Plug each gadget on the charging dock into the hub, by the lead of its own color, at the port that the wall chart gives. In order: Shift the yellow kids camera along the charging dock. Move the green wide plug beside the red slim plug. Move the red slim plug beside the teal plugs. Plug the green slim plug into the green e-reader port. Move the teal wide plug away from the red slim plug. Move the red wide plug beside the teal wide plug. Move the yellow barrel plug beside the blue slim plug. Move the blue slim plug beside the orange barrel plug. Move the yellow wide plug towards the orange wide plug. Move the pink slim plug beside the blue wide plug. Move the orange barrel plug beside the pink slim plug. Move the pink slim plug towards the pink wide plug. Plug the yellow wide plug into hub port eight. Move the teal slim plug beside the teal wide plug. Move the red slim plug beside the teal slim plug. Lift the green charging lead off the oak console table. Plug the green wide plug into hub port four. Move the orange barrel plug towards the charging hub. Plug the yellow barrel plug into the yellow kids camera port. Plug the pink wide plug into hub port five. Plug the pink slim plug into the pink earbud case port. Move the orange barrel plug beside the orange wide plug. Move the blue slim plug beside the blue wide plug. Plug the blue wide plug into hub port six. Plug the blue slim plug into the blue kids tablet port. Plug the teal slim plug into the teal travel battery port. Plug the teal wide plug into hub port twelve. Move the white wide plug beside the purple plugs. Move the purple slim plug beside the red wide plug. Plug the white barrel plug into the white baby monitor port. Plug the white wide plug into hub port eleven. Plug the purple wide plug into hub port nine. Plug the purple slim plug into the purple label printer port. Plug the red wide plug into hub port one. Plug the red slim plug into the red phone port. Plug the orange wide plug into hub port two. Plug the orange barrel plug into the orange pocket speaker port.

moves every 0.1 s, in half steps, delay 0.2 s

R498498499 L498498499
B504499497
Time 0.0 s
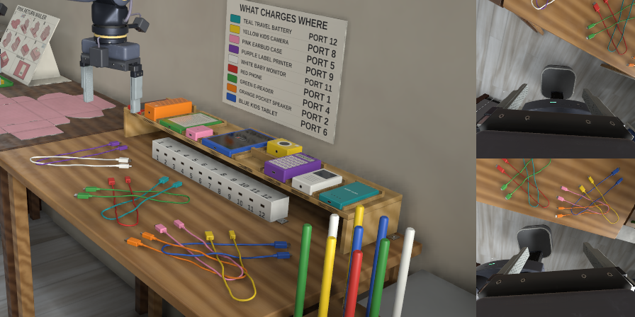C521 R444597561500600500587500451110e403525496 L358600610500600500587500451110e286524584

B513496488
L500500500 B526492477
B539488466
B549484456
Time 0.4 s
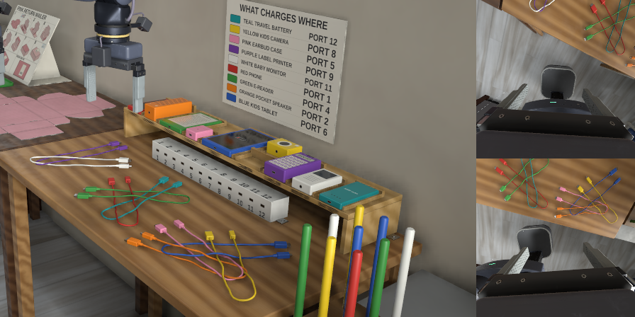C521 R446596561500600500586500449110e404525496 L362600611500600500586500449110e289524586

B555481450
B560479445
B562479444
B559481447
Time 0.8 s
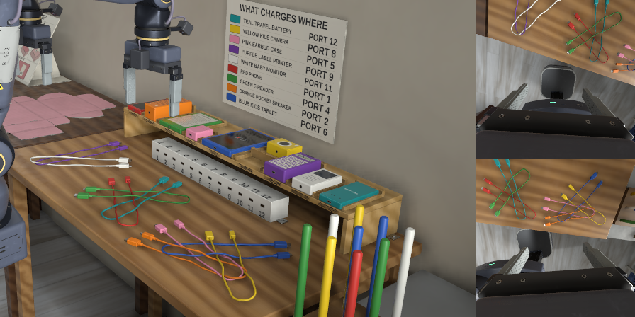C521 R467596560500600500579500438110e416525500 L390600621500600500579500438110e311524603

R497498497 B554482452
R495498496 B545485459
B535489468
B521494481
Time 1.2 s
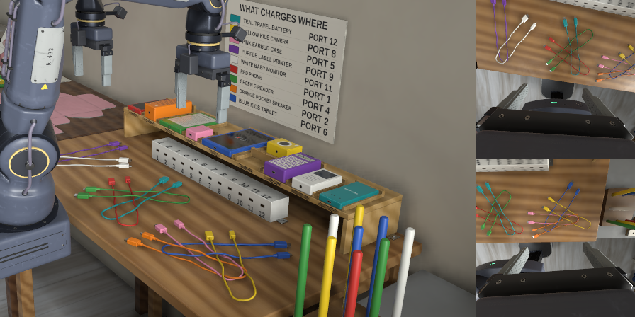C521 R491597555500600500569500427110e431525504 L423600626500600500569500427110e344524621

hold
hold
R497498503500500500480 L493500502500500500460 B500500500
R509508521501500498500 L487504524501504498460
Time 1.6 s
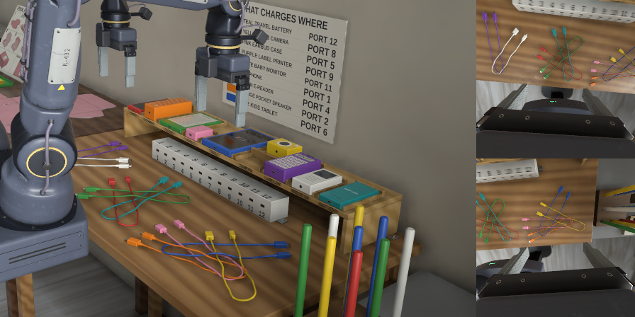C521 R498597552500600500565500424110e437525504 L434600627500600500565500424110e357524626

R519518545503500497500 L478510550504510495460
R524524571504500495500 L458512578506516491500
R530528589506500493500 L443514596507520489500
R536534603506500491500 L437516611507524489460
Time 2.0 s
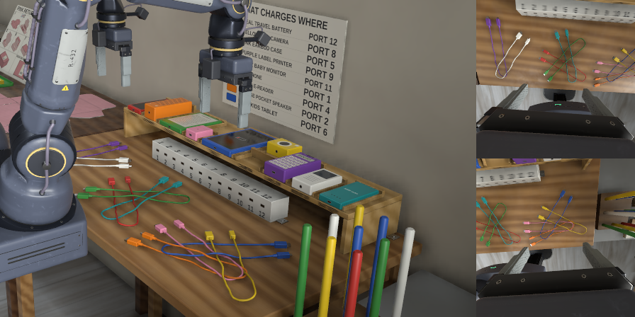C521 R501599558501600501565500424100e441526506 L431602634502600501561500421103e355524627

R539538608506500491500 L435518615507524489460
R540538610508500492500 L435520615508524488463
R540538610508500492500 L435518617508524488500
R542538613509500490500 L433518618508526488500
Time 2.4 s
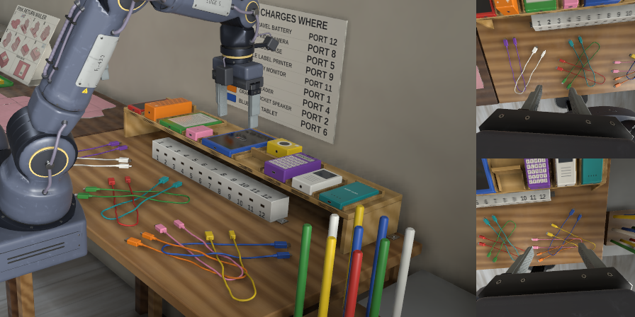C521 R509607579506600505565500424090e455530515 L418605657511599505547499412046e343524628

R542540613507500489500 L433518617508526488500
R542538611506500491500 L435518615506526485500
R542540611508500492500 L435518617506526485500
R543540609509500490500 L435518615506524487500
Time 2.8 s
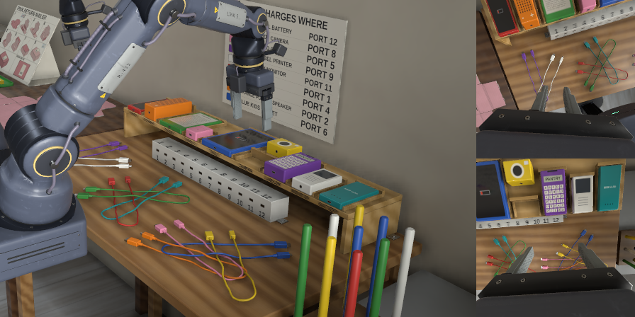C521 R517615603512599510565500424090e468537530 L405610681521598506530499405030e338525627

R542538611509500490500 L440518608503524488500
R542536611507500489500 L452514586503520490500
R545538610507500489500 L465510561504514493500
R542538605508500492500 L481504530504508495500
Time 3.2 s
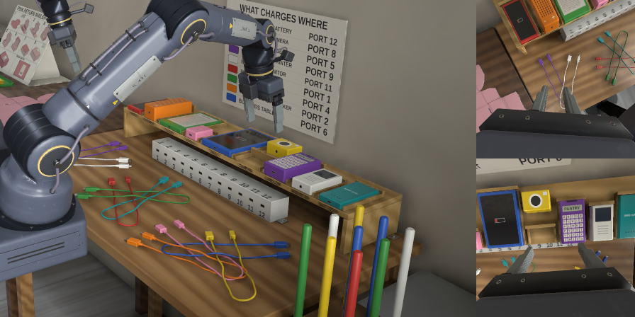C521 R526623626517597515565500424090e477548549 L392614705531595503514499401030e344527635

R538534595508500492500 L494500509
R529532570506500493500
R519530545504500495500
R511518520
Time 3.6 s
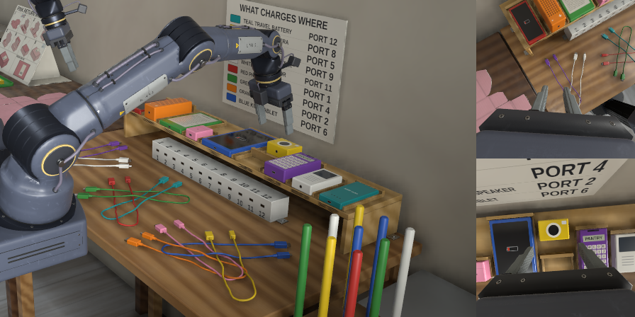C521 R535632648522596519565500424090e479565569 L389615711534594503509500400030e346529640

hold
hold
hold
hold
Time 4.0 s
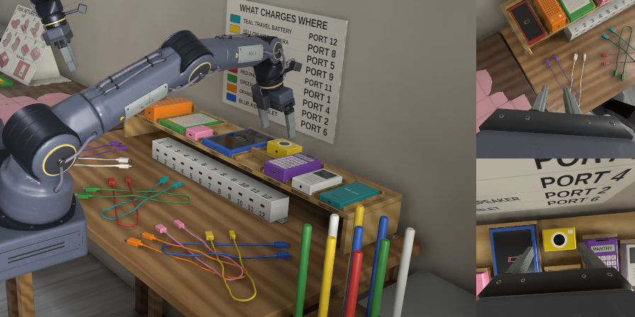C521 R537635652523595520565500424090e479573576 L389615711534594503509500400030e346529640

hold
R499496496 L499496496
L500496494
hold
R499498496
hold
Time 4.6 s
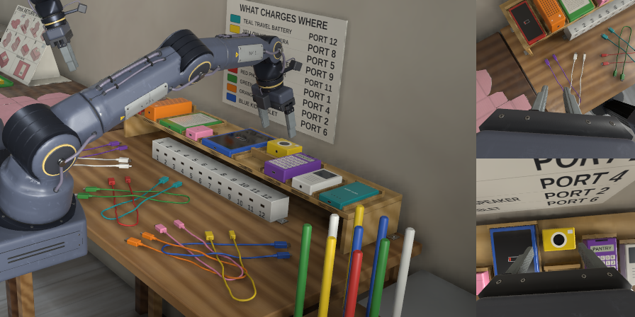C521 R537635652524595520565500424090e479573575 L389615711534594503509500400030e346529640

R501502496
R509516496
R518534496
R521542499
R516538502
R511536505
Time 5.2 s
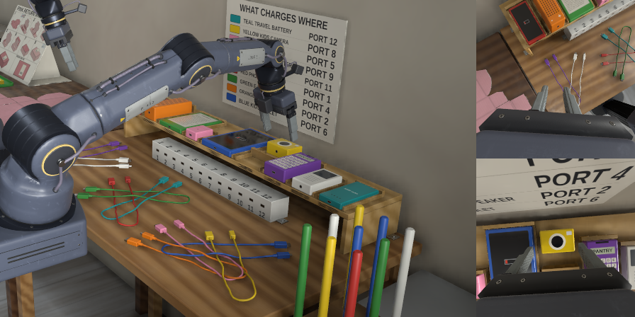C521 R539638652524595520565500424090e480576576 L389615711534594503509500400030e346529640

R507534504
R504522501
hold
hold
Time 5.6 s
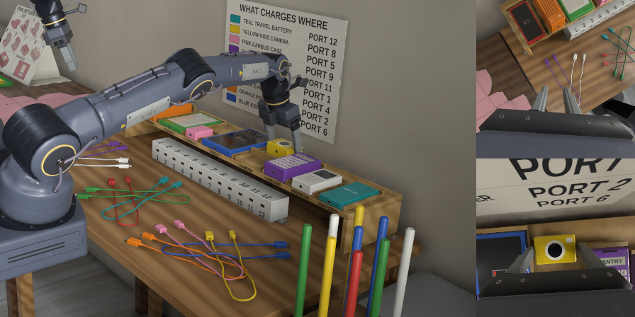C521 R542646653523595520565500424090e480584579 L389615711534594503509500400030e346529640

R499498498501500498460
R499498498501500498460
R499498498500500500460
hold
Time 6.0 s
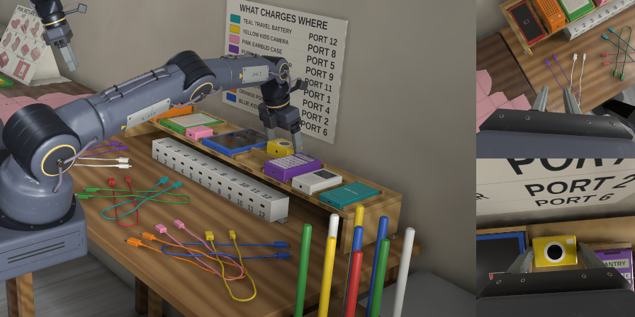C521 R542648653524595520565500424090e480584579 L389615711534594503509500400030e346529640

R499498498502500501460
R499498498502500501490
R499500496500500500490
R499500496500500500490
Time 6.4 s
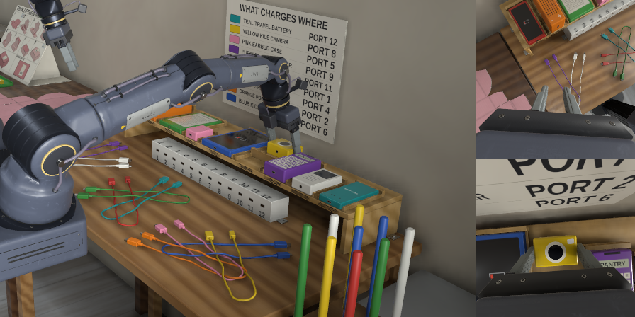C521 R542647653524595520565500424081e480584579 L389615711534594503509500400030e346529640

hold
hold
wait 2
R499472498
R495450495
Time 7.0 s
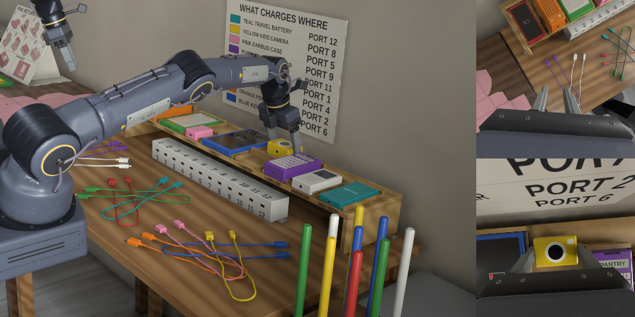C521 R542647653524595520565500424081e480584579 L389615711534594503509500400030e346529640

R480452482
R461474467e510426449
R454486456
R447490452
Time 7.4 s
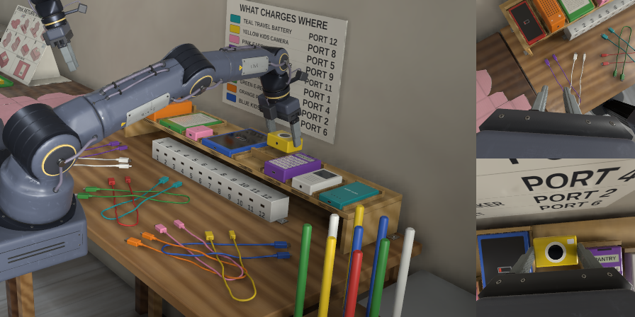C521 R540641652524595520565500424081e480578577 L389615711534594503509500400030e346529640

R432494438
R423500433
R439512444
R460522464
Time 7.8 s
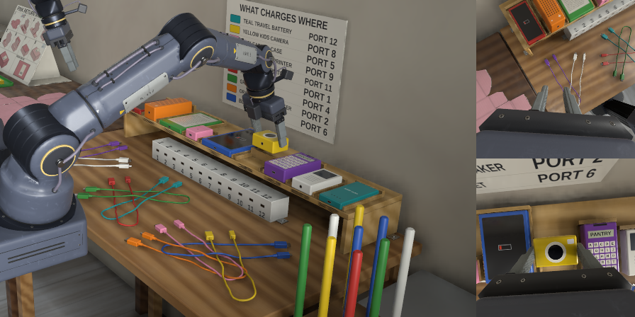C521 R529639642525595520564500424081e480560563 L389615711534594503509500400030e346529640

R482516483
R493506494
hold
hold
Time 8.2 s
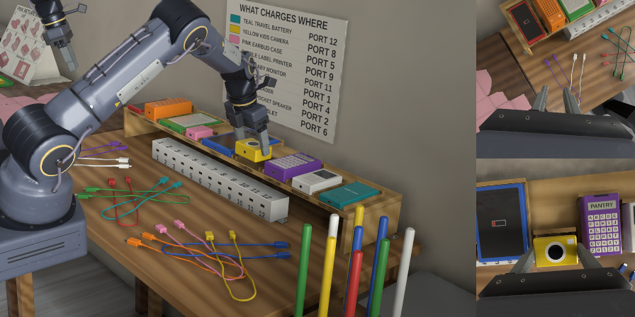C521 R520642634524595520565500424081e477553557 L389615711534594503509500400030e346529640

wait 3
R498498499
hold
hold
R501498498
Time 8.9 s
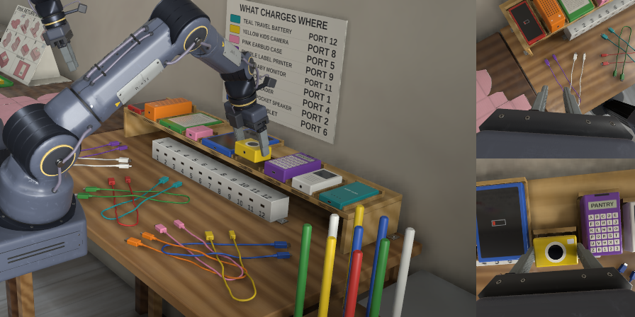C521 R520642635524595520565500424081e477553557 L389615711534594503509500400030e346529640

hold
R502506499
R506518500
R508524502
R506522502500500500514
R502512501
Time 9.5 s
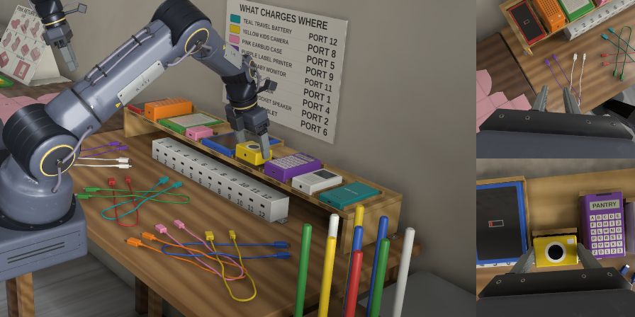C521 R521645635524595520565500424081e478554558 L389615711534594503509500400030e346529640

R500504500
hold
hold
hold
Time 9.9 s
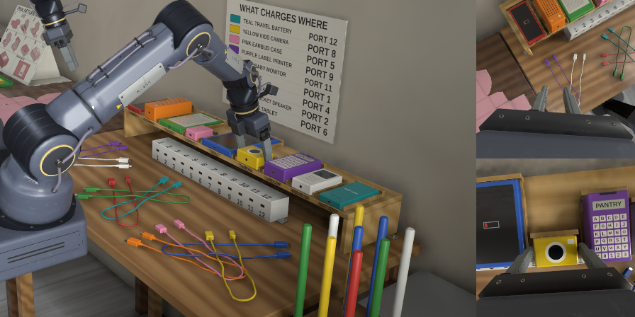C521 R521647636524595520565500424095e478556560 L389615711534594503509500400030e346529640

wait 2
R495476495
R490450491500498500500
R470434488500484500500
R448438486500468500460
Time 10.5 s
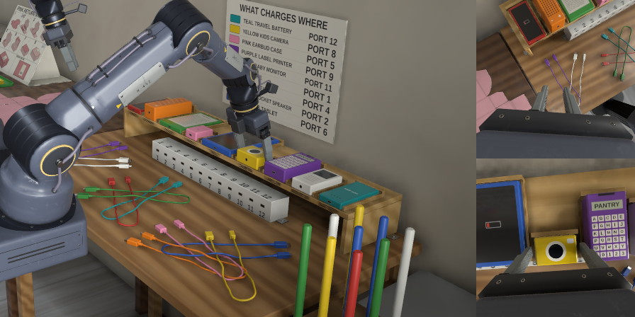C521 R521644635524595520565500424095e478555559 L389615711534594503509500400030e346529640

R423458485502446499460
R406486487502432499460e504482447
R400500487502424501500
R399502489502422501460
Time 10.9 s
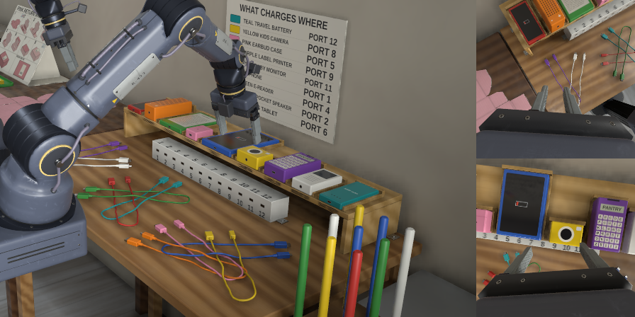C521 R508634633518595527584500445095e475547551 L389615711534594503509500400030e346529640

R397502489502422501460
R397502489502422501466
R397502489502422501500
R395502488501422502500
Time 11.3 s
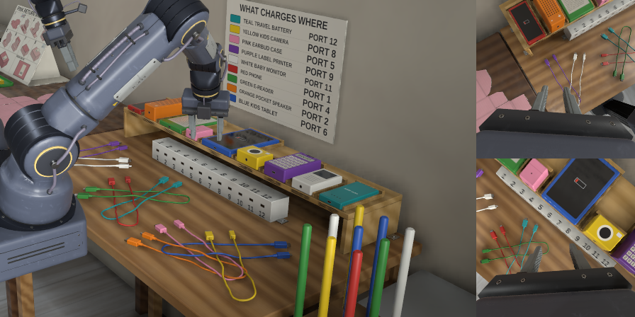C521 R487635631501594533600499499047e477546541 L389615711534594503509500400030e346529640

R395502488501422502500
R397502489501422502500e526532509
R397502489501422502500
R398502487501422502500
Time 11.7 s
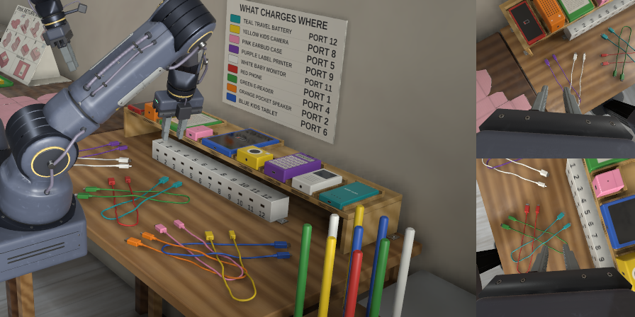C521 R465635629482594529585500553029e480549539 L389615711534594503509500400030e346529640

R397502489501422502500
R397506489501424502500
R404520488501432502500
R416538490501446502500
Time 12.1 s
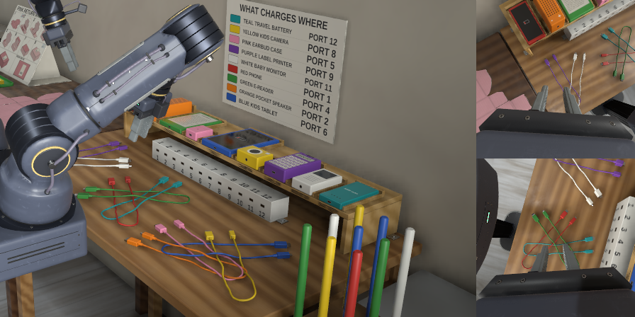C521 R444636627467593515542500591029e484556545 L389615711534594503509500400030e346529640

R432558492499462502500
R444570491499476502500
R452574493500484500500e499544549
R455576492502486501500
